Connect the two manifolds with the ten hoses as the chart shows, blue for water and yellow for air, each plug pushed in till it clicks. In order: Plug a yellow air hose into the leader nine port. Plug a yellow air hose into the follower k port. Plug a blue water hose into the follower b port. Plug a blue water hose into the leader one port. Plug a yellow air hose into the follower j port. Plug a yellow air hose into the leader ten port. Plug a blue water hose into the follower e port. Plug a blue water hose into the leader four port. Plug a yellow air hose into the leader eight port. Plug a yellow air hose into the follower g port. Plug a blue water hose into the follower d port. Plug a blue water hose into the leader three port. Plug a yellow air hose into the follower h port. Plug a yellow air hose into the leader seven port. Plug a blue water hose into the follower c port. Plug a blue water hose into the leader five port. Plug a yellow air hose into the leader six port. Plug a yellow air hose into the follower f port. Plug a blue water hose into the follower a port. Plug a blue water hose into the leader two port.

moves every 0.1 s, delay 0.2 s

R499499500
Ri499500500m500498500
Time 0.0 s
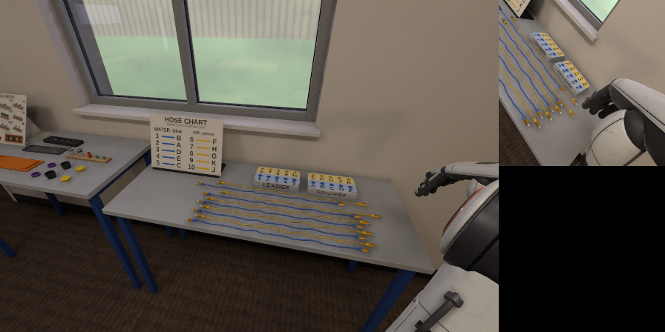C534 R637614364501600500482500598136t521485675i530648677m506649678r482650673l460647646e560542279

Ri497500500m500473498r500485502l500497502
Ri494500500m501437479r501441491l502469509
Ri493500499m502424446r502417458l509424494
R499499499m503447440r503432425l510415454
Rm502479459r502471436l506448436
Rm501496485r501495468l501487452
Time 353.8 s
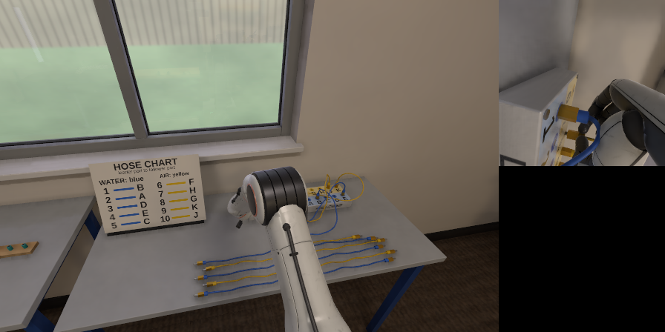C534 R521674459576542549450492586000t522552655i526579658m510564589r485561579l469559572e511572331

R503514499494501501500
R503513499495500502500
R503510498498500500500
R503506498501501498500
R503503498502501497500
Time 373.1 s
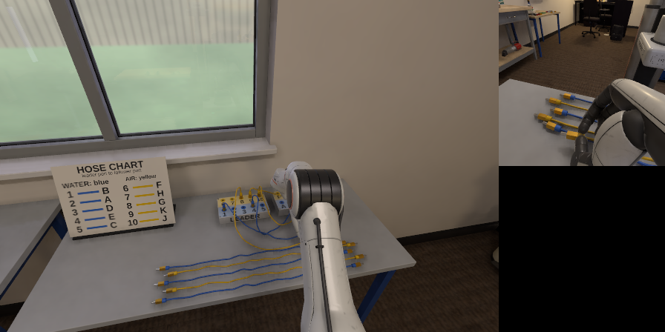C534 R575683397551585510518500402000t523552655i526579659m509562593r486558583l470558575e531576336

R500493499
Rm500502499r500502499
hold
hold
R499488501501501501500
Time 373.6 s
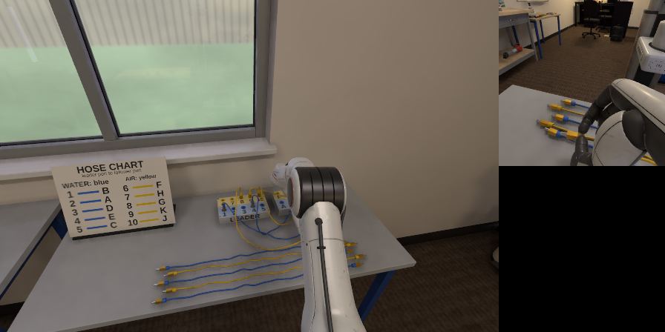C534 R575679397552585510519500402000t523552655i526579659m509563589r486560580l469560573e531573334

R499477503503501503500
R499473504506503507500
R498477503509506511500
R498478505511507513500
R498479505512507513500
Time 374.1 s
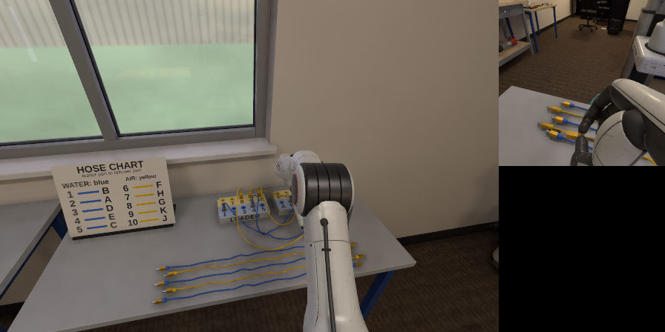C534 R574671398548587513516506401000t523552655i526579659m509564589r486560580l469560573e532569331

R498480506512507513500
R498480505512507513500
R497481505511507513500
R497482506512507513500
R497483507512507513500
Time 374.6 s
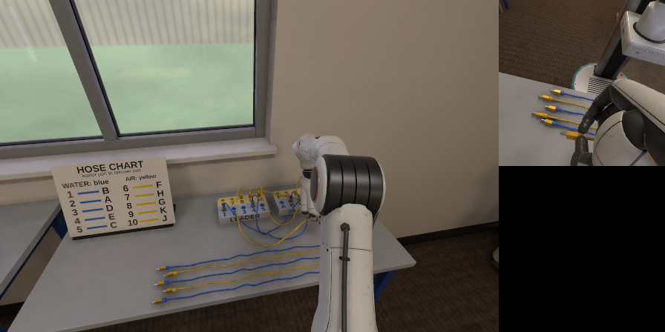C534 R571660403528592529496531405000t523552655i526579659m509564589r486560580l469560573e538559321

R497483507512507513500
R497484507512507513500
R496485508512507513500
R496486509512507512500
R495487510512507512500
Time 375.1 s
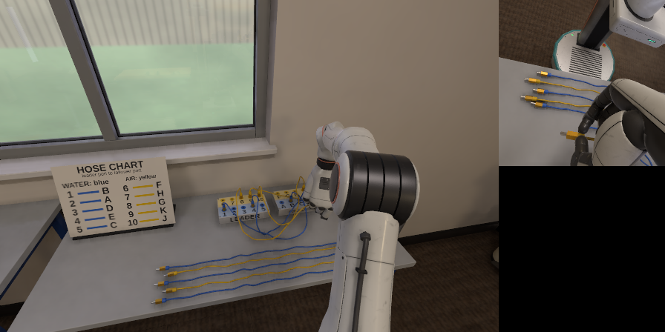C534 R569651408512588546474547416000t523552655i526579659m509564589r486560580l469560573e542552312

R495489510512508512500
R494489511512508512500
R494491512511508513500
R493493513511509513500
R493495514511510512500
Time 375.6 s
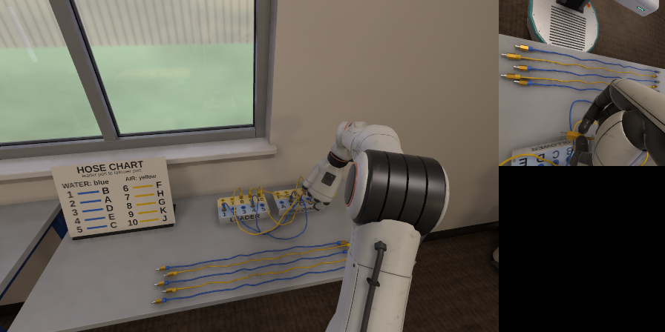C534 R565644416502578563451555433000t523552655i526579659m509564589r486560580l469560573e545548306

R493496514510510512500
R493496514510510513500
R492497514510510513500
R492498515509511512500
R492499515508512512500
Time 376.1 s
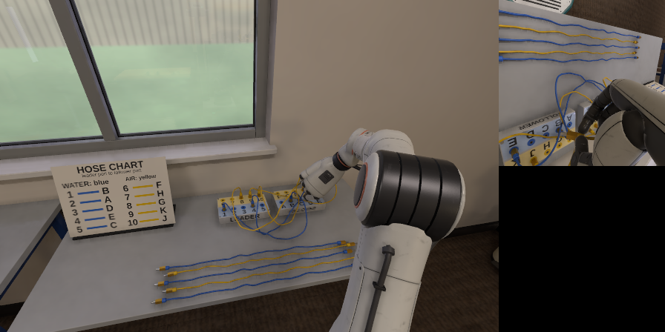C534 R561641425498565576427551455000t523552655i526579659m509564589r486560580l469560573e547547303

R491500516508512512500
R491500516508512511500
R491500516507512511500
R490500517506513511500
R490501518506514511500
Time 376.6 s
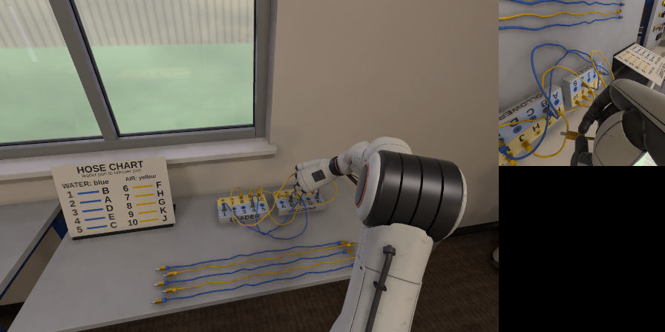C534 R557640435504555584409537480000t523552655i526579659m509564589r486560580l469560573e548547303

R489501518506514511500
R488502518505514511500
R488502520504514511500
R488503521504514511500
R487504522503514510500
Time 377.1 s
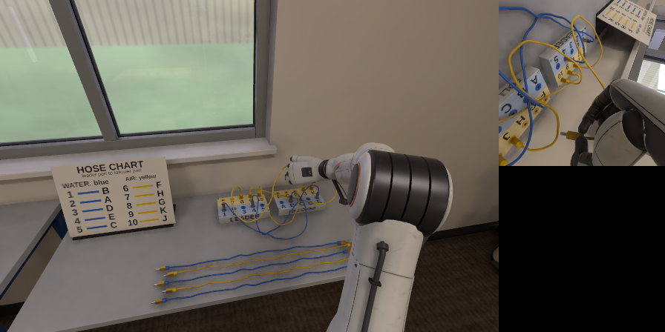C534 R552640446516550585402517508000t523552655i526579659m509564589r486560580l469560572e546548305

R486507523502514510500
R486510524501515510500
R487516523500515510500
R488520520499514510500
R491524513499509507500
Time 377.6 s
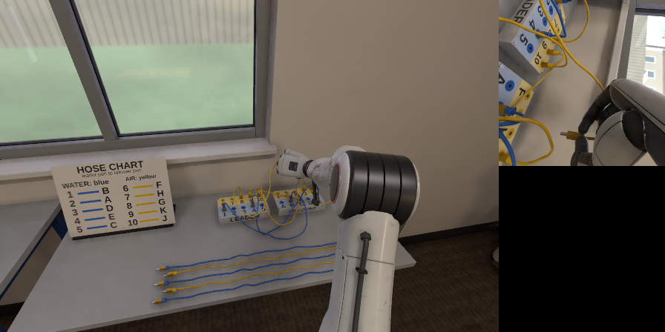C534 R547644458528552581406499533000t523552655i526579659m509564589r486560580l469560572e542552312

R494522507500504503500
R497514502500501501500
hold
hold
hold
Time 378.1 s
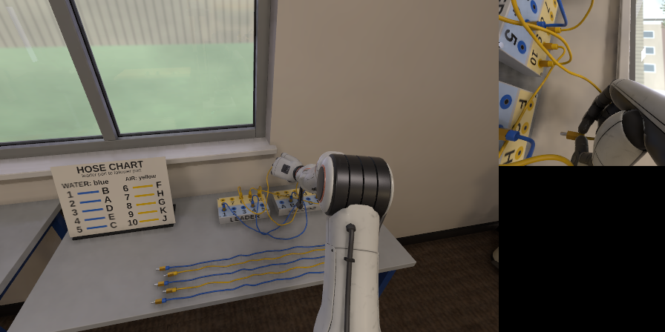C534 R543655465533557575412490547000t523552655i526579659m509564589r486560580l469560572e540558320

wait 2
R500509498
R500520497500500499500
R501525497499500499500
R500524497499500499500
R500523497
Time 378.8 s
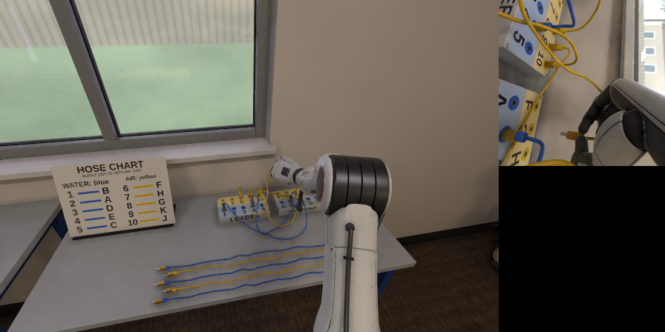C534 R543659465534557575412491547000t523552655i526579659m509564589r486560580l469560572e540559322

R500522498
R500516499
R500510499
R500506498
R500505498
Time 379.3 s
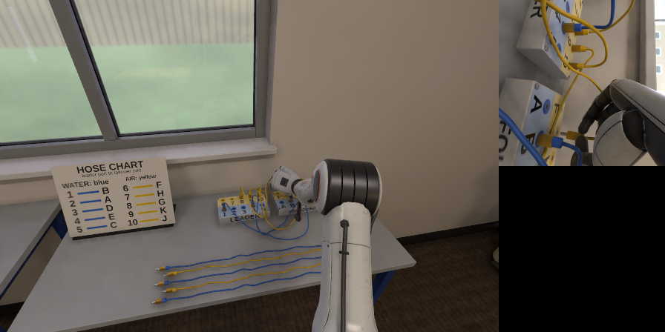C534 R544671464534558574412492547000t523552655i526579659m509564589r486560580l469560572e541565327

hold
hold
hold
R500504499
R500507499501500500500
R500509497
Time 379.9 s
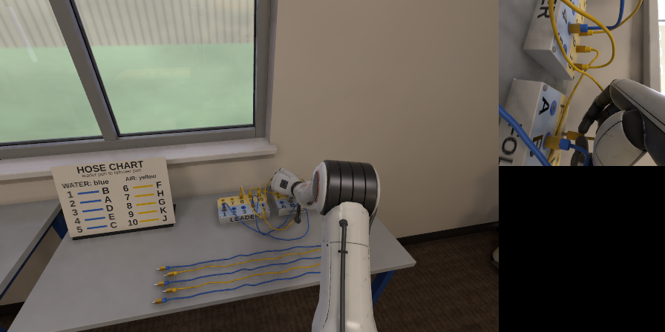C534 R544673464534558574412492547000t523552655i526579659m509564589r486560580l469560572e541565328

R500511496501500499500
R500510496
R500512496501500500500
R501513496503500501500
R502514496503500501500
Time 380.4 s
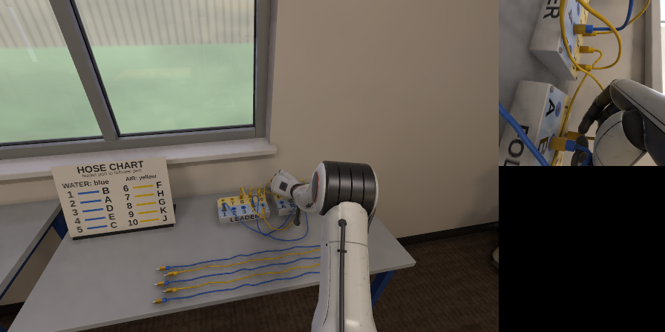C534 R543675464535556575412492547000t522552655i526579659m509564589r486560580l469560572e541566329

R501514497499500499500
R500514499495500498500
R500514500493500499500
R501513500494500500500
R502510499
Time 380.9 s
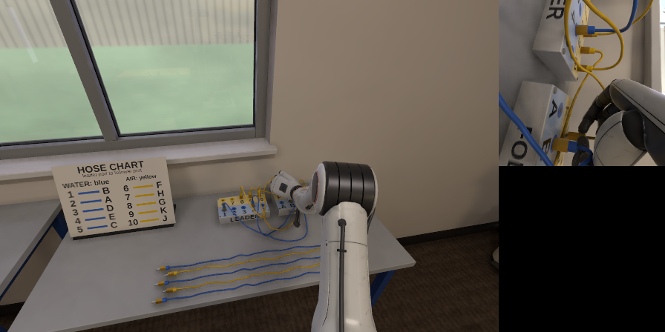C534 R543675464534555576412491546000t521553655i526579659m509564589r486560580l469560572e541567329

R502507499501501500500
R502503499
R502500500501500500500
hold
R502500500
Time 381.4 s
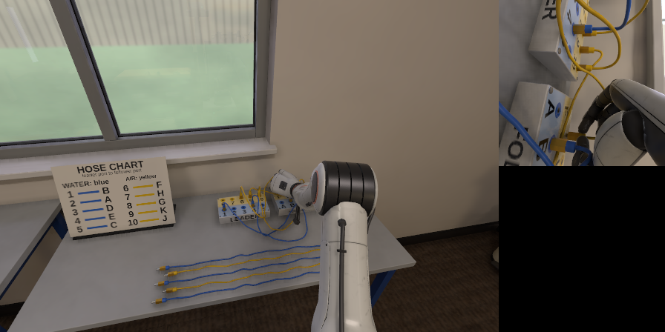C534 R543675464535558574412492547000t521553655i526579659m509564589r486560580l469560572e541566329

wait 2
Rt506520489i505479486m500500501r500500501l501499501
Rt504511494i502489492m500500503r500499502l500500503
Rt503500499i500502497m500499508r500497509l502496507
Rt503495500i500506498m500498509r500497512l501498506
Ri500507499m500499506r500498511l500499504
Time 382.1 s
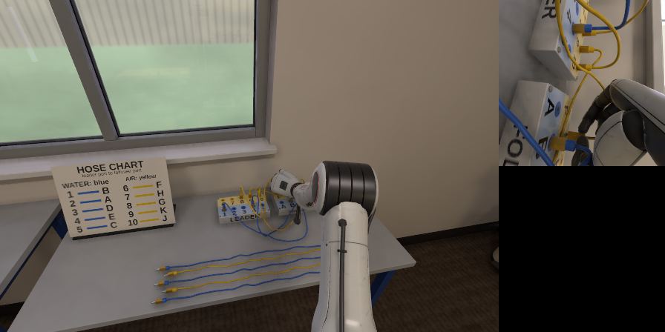C534 R543675464534558574412492547000t522553654i526580658m509564591r486559582l469559575e541566328

Rt502494501m500500503r500500507l500499502
Ri499501500m499500503l500500502
Rm499500506l500500502
R500497500i500499500m500500503l500500503
R501492501501499498500t500501500m500500503r500500499
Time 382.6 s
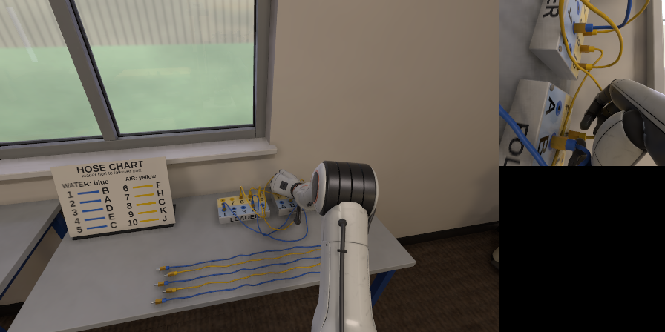C534 R544675464535558574412493547007t525546655i525586657m509562601r486557595l469556581e541567328

R502489502501498497500m500500502
R503488503500498497500l501499501
R503490502t500501500
hold
R500499499500500500500
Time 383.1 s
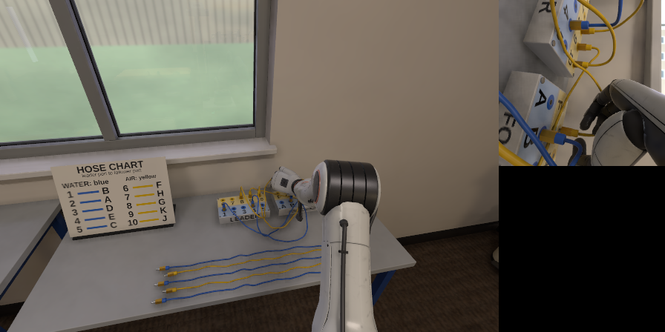C534 R545671465535556575411496545006t525546655i525586657m509561605r486557594l470555584e541565327

hold
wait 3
R499499499
hold
R499498499
hold
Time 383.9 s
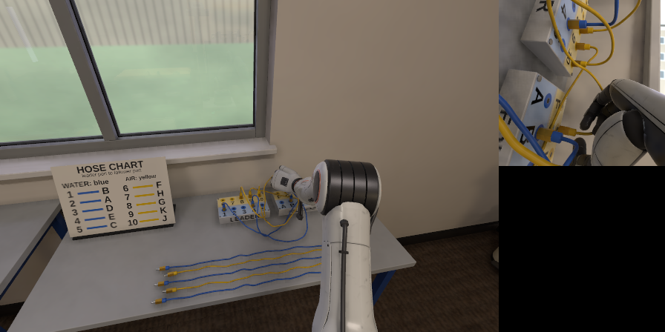C534 R544671465535556575411496545005t525547655i525586657m509561605r486557594l470555585e541565327

Rm500501501
hold
Rt499503500i500497500
R500499499t499505500i500495500
Ri500495500
Rt500504500i500495500
Rt500503500i501495500
